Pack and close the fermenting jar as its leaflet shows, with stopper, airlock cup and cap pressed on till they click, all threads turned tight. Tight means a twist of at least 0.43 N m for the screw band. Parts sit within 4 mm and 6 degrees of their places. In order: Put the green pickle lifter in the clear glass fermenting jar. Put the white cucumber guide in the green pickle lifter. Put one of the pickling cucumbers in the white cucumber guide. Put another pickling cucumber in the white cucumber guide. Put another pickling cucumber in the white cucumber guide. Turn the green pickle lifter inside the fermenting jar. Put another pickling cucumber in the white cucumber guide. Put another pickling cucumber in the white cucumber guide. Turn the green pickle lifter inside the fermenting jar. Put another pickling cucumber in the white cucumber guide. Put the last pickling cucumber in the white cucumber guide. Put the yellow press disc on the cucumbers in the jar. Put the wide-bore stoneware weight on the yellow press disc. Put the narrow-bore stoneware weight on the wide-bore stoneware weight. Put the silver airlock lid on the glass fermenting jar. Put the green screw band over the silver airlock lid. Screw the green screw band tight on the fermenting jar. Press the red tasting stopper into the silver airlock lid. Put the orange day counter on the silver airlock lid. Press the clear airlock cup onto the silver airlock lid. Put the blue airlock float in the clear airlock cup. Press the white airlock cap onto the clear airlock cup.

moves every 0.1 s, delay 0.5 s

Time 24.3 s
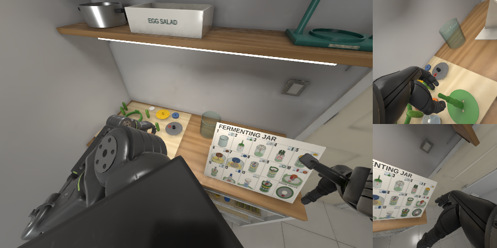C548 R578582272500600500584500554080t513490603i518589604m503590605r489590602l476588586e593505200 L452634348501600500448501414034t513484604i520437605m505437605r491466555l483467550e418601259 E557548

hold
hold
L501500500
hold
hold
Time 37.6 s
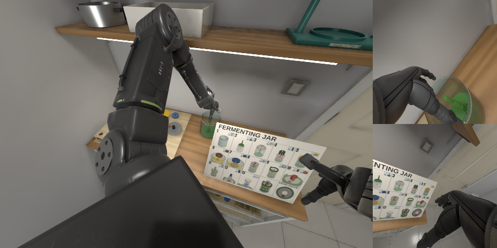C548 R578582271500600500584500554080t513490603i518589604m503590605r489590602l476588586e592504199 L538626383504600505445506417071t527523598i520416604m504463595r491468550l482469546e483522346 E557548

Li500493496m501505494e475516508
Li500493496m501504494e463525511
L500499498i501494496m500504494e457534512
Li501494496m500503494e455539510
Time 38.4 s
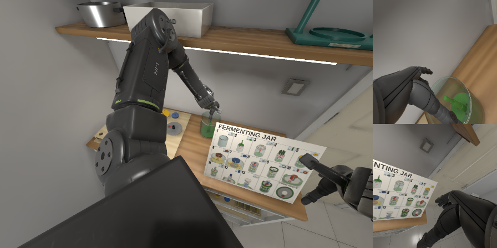C548 R578582272500600500584500554080t513490603i518589604m503590605r489590602l476588586e592504199 L538626383504600505445506417076t528525596i521396597m505475581r491468550l482469546e477525348 E557548

L497498500i501496496m500499498
Li501496496m500499498
Li501495495m500499498
Li500495495m500499498
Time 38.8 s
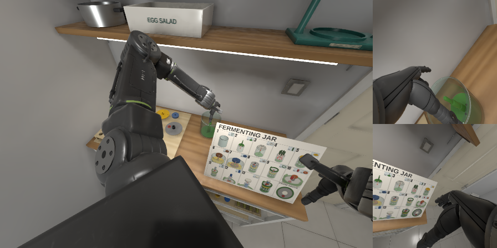C548 R578582271500600500584500554080t513490603i518589604m503590605r489590602l476588586e592504198 L539626382504600504445506417079t528525596i521389591m505478575r491468550l482469546e462541351 E557548

Li500496495m500499497
hold
Lm500499497
L498494499m500499497
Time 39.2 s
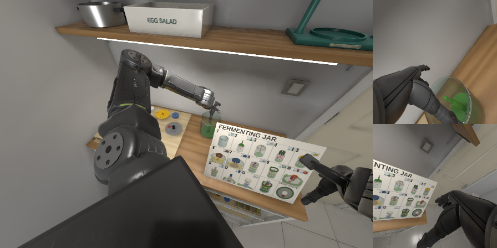C548 R578582271500600500584500554080t513490603i518589604m503590605r489590602l476588586e592504198 L538626383504600504445506417081t528525596i522384587m505478572r491468550l482469546e457548351 E557548

L494483500e491496497
L481476502501498500500m500499497e475498492
L461478506501495500500
L443485508501493499500m500499498
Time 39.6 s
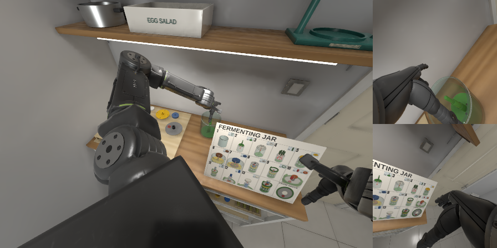C548 R578582271500600500584500554080t513490603i518589604m503590605r489590602l476588586e592504199 L538626383504600505445506417081t528525596i522380582m505477569r491468550l482469546e457548351 E557548

L432493508500492499500t499502499m500499498
L426497507500492499500m500499498
L424499504500492500500m500499498e443568444
L422500500501493501500m500499498e452560439
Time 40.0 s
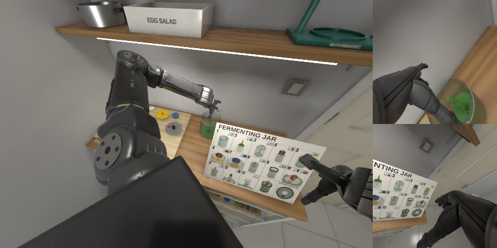C548 R578582271500600500584500554080t513490603i518589604m503590605r489590602l476588586e592504198 L535622383504600505445507416081t528525596i522380581m505475565r491468550l482469546e450548349 E557548

L420500495501493501500m500499498e459551435
L419500491501493501500m500499498e466549431
L420501486501493501500m500499498e471540430
L420501483501493501500m500499498e479537430
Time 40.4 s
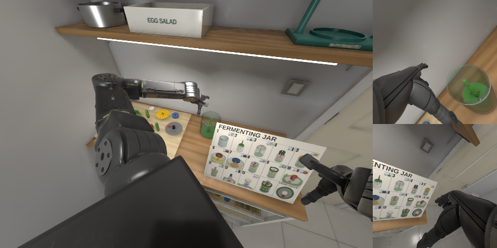C548 R578582272500600500584500554080t513490603i518589604m503590605r489590602l476588586e592504198 L518619386505600506451508413081t527525596i522380581m505474563r491468550l482469546e433564340 E557548

L421502480501494501500m500499498e483529431
L422501479501494501500m500498498e490528433
L422502478501494501500e492521436
L422502478501494502500m500498498e499521441
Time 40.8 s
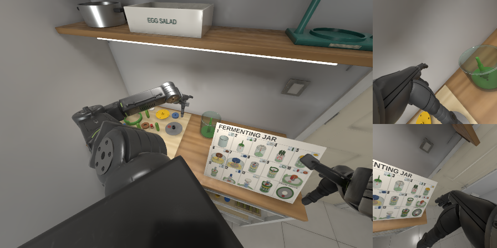C548 R578582272500600500584500554080t513490603i518589604m503590605r489590602l476588586e592505199 L492619386505600507458508409081t527525596i522380581m505473561r491468550l482469546e417585315 E557548

L422502478501494501500e499513445
L422502478501494501500m500498498e499506451
L422502478500494501500e503507457
L422502477500494501500m500498498e504506462
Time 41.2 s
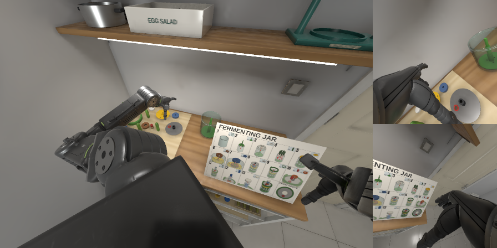C548 R578582272500600500584500554080t513490603i518589604m503590605r489590602l476588586e593505199 L472619381505600508463509407081t527525596i522380581m505471558r491468550l482469546e414592299 E557548

L424505476500494501500
L425508474501494501500m500498498
L427513472501494501500e508506471
L430519469501494501500e512510474
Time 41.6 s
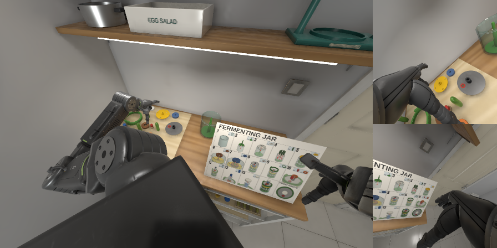C548 R579582272500600500584500554080t513490603i518589604m503590605r489590602l476588586e592505199 L449620375504599509469510406081t527525596i522380581m505469556r491468550l482469546e413597282 E557548

L435526466501495500500
L439532464500495501500
L443538462500495501500
L448542460500495501500
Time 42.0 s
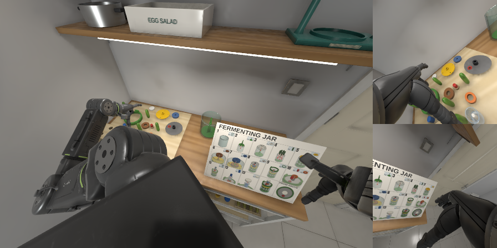C548 R578582272500600500584500554080t513490603i518589604m503590605r489590602l476588586e592505199 L423622367504599510475510404081t527525596i522380581m504467554r491468550l482469546e415598268 E557548

L453546459
L456549458501496501500
L458551458500496501500
L461552459500496501500
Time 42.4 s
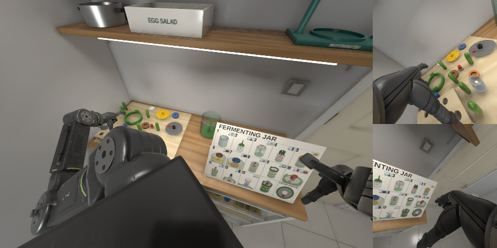C548 R578582272500600500584500554080t513490603i518589604m503590605r489590602l476588586e593505199 L403630358503599511480511403081t527525596i522380581m504466553r491468550l482469546e418601261 E557548

L464553462500496501500
L471551468
L481547479
L490537488
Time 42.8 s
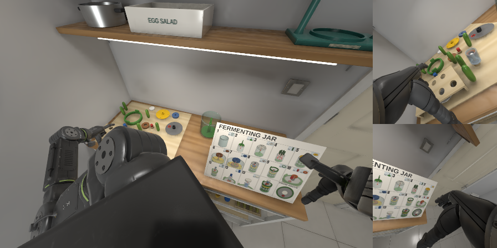C548 R578582272500600500584500554080t513490603i518589604m503590605r489590602l476588586e593505199 L390642347503599511484512402081t527525596i522380581m504466553r491468550l482469546e421603257 E557548

L496523495
hold
hold
L500501498500499500500
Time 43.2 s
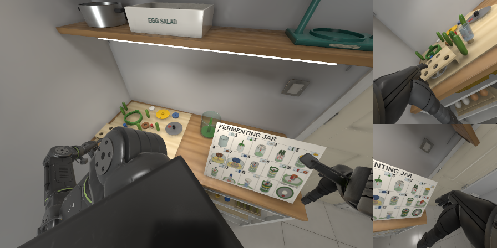C548 R579582272500600500584500554080t513490603i518589604m503590605r489590602l476588586e593505199 L377661335502599512488512402081t527525596i522380581m504466553r491468550l482469546e424606258 E557548

hold
hold
L501500500502501503500
L501502502504502508500
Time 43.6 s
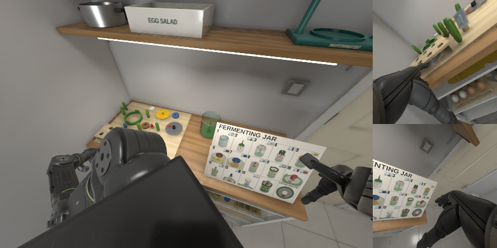C548 R579582272500600500584500554080t513490603i518589604m503590605r489590602l476588586e593505199 L375668333502599512488512401081t527525596i522380581m504466553r491468550l482469546e424608260 E557548

L502504503507504513500
L502505504509505517500
L502506504511505519500
L502507505512505521500
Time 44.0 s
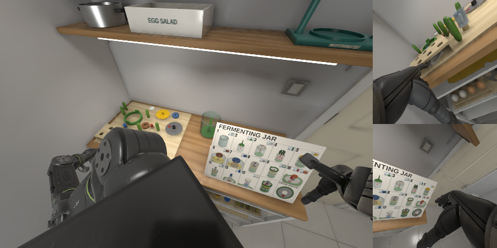C548 R578582272500600500584500554080t513490603i518589604m503590605r489590602l476588586e593505199 L375668333501599512489512401081t527525596i522380581m504466553r491468550l482469546e425608260 E557548

L502507505512505521500
L502506505512506522500
L502505506512506521500
L502505506512506521500
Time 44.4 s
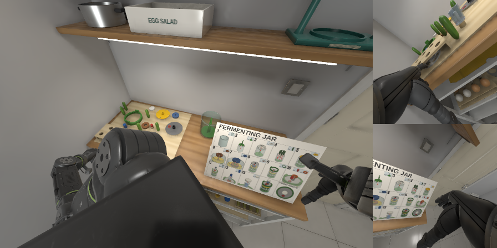C548 R578582272500600500584500554080t513490603i518589604m503590605r489590602l476588586e593505199 L375669334491598518484516403081t527525596i522380581m504466553r491468550l482469546e427610259 E557548

L502505507511505519500
L502504509510504517500
L502504512507503512500
L501503515
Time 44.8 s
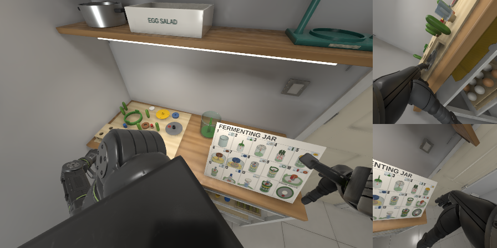C548 R578582272500600500584500554080t513490603i518589604m503590605r489590602l476588586e592505199 L375671336472591531474523406081t527525596i522380581m504466553r491468550l482469546e434615258 E557548

L501503516
L501502515
L501502512
L501502509
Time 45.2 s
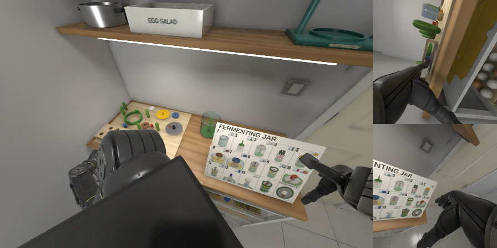C548 R578582272500600500584500554080t513490603i518589604m503590605r489590602l476588586e592505199 L375673339455578544462528412081t527526596i522380581m504466553r491468550l482469546e441620261 E557548

L501503507
L501503505
L501502503
hold
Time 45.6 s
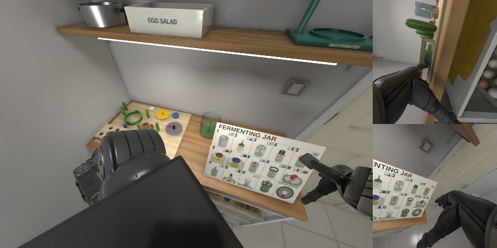C548 R578582272500600500584500554080t513490603i518589604m503590605r489590602l476588586e592505199 L375673343452575546460529413081t527526596i522380581m504466553r491468550l482469546e441621264 E557548

hold
hold
hold
hold
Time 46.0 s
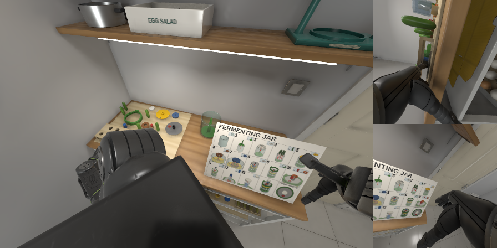C548 R578582272500600500584500554080t513490603i518589604m503590605r489590602l476588586e592505199 L376675346452575546460529413081t527526596i522380581m504466553r491468550l482469546e441621267 E557548

L500500500
L500500501
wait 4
L500499497
L499499494
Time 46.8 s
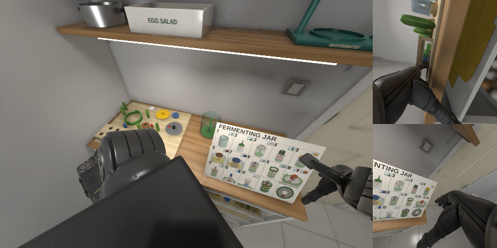C548 R578582272500600500584500554080t513490603i518589604m503590605r489590602l476588586e592505199 L376675347452575546460529413081t527526596i522380581m504466553r491468550l482469546e441621267 E557548

L499499489500499500500
L499499486499498499500
L501499484496496496500i500500501
L504499483493493492500i500501502
L506498482490491489500i500500501e503497481
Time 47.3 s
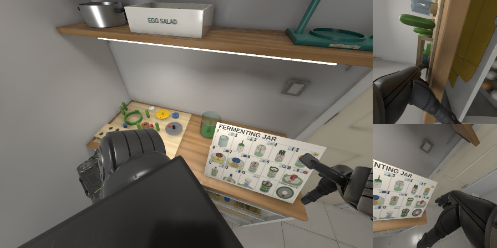C548 R578582272500600500584500554080t513490603i518589604m503590605r489590602l476588586e592505199 L376675347452575546460529413081t527526596i522380581m504466553r491468550l482469546e441621267 E557548

L507497481489489487500i501501501e505499483
L507496481488488486500i502500499e508501487
L507495481487488486500i503498497e509502491
L508495482487487486500i503498497e510504496
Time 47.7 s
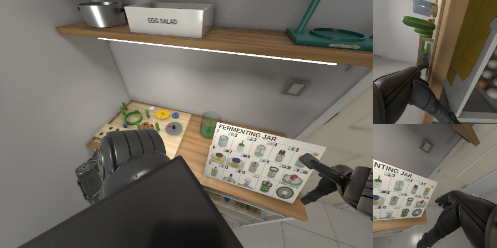C548 R578582272500600500584500554080t513490603i518589604m503590605r489590602l476588586e592505199 L376675343453577543463528411081t527526596i522379581m504466553r491468550l482469546e441621264 E557548

L507494482487487486500i501500500e511505501
L507494482487487486500i499502502e511506505
L507493483487487486500i498502503e511507509
L507493483487487486500e510507512
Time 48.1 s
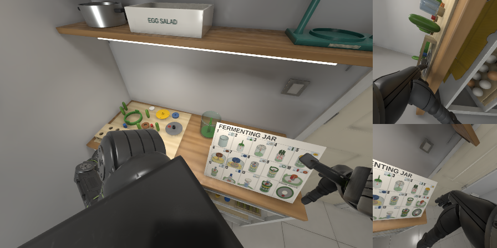C548 R578582272500600500584500554080t513490603i518589604m503590605r489590602l476588586e592505199 L378674337460587529477521405081t527526596i523379581m504466553r491468550l482469546e443620259 E557548

L507493484486487486500e508507515
L506492485486487485500e505506517
L506492486487487486500
L505493488489489487500
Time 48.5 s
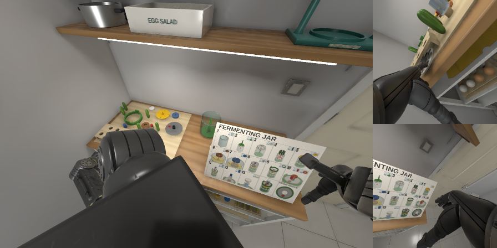C548 R578582272500600500584500554080t513490603i518589604m503590605r489590602l476588586e592505199 L381673331471595512492510401081t527526596i524379580m504466553r491468550l482469546e446622258 E557548

L504493491491491490500e492497501
L502493494
L501492497497497496500
L500487501499496498500e494496496
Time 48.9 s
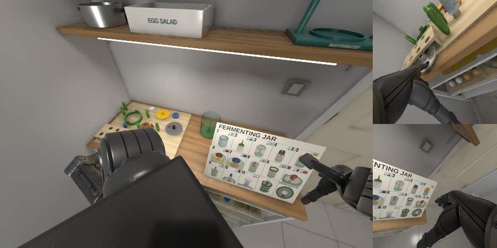C548 R578582272500600500584500554080t513490603i518589604m503590605r489590602l476588586e592505199 L384671325487599493507494400081t527526596i523379581m504466553r491468550l482469546e449624263 E557548

L499483506501493499500e495497497
L498482512504487499500e496498498
L498484517506482498500e498499501
L497486520507478497500
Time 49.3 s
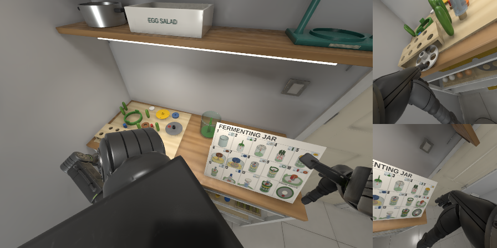C548 R578582272500600500584500554080t513490603i518589604m503590605r489590602l476588586e592505199 L385669323496599486514486402081t527526596i523379581m504466553r491468550l482469546e447623263 E557548

L496487522508476497500
L496488523508475498500
L496487524508475498500
L497488523508475498500
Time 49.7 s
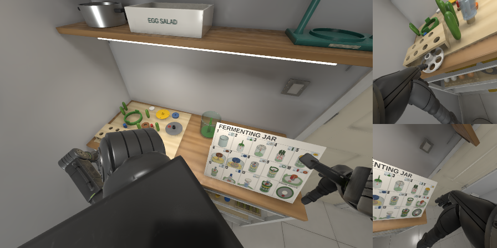C548 R578582272500600500584500554080t513490603i518589604m503590605r489590602l476588586e592505199 L385664326500599487525488404081t527526596i523379581m504466553r491468550l482469546e446622263 E557548

L497488522508475498500
L498489521507474499500
L499491520505474499500e521508534
L501492519504474500500e524508537
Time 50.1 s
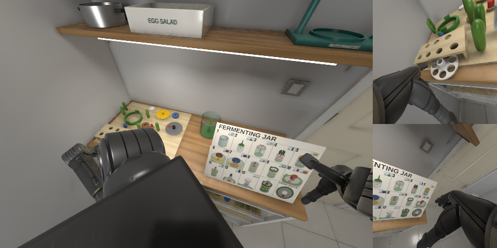C548 R578582272500600500584500554080t513490603i518589604m503590605r489590602l476588586e592505199 L384661332504600495546493411081t527526596i523379581m504466553r491468550l482469546e447624266 E557548

L503493518502474500500
L504494516501474500500
L505495515501473500500
L504495515500474500500
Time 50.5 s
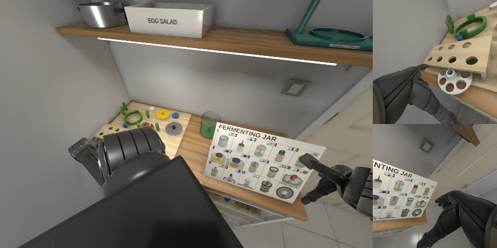C548 R578582272500600500584500554080t513490603i518589604m503590605r489590602l476588586e592505199 L383657340507600504568498426081t527526596i523379581m504466553r491468550l482469546e451626273 E557548

L504496514500475501500e524497538
L504496512500479501500e523495538
L503497509500483501500e521494534
L503498505500489500500
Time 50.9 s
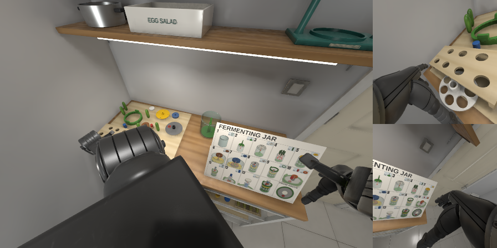C548 R578582272500600500584500554080t513490603i518589604m503590605r489590602l476588586e592505199 L384655346505599509587500451081t527526596i523379581m504466553r491468550l482469546e459628286 E557548

hold
hold
hold
hold
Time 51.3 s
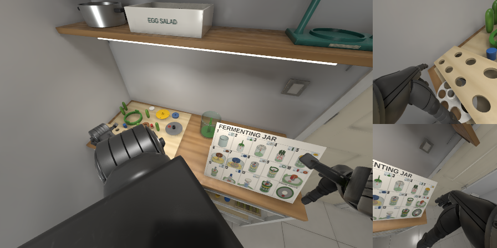C548 R578582272500600500584500554080t513490603i518589604m503590605r489590602l476588586e592505199 L385654350503599510596500471081t527526596i523379581m504466553r491468550l482469546e464627294 E557548

hold
L489505495
L477511491
L462519485
